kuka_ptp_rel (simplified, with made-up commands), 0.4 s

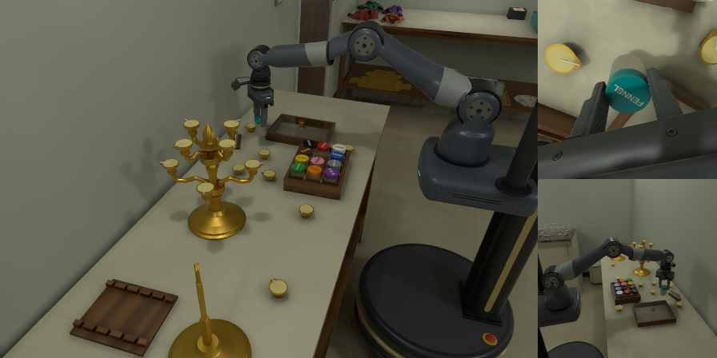R joints 1 71 28 0 81 -46, 726 -14 103, 1 1 -100, 71 -71 0, 41. Torso joints 507. Base. Camera 321 1194 729, 24 -79 -57, -96 -30 0

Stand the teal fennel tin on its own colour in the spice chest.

PTP_REL {A1 -3.20, A2 -17.37, A3 26.84, A4 0.38, A5 -9.36, A6 3.02}
GRIP(32.5)
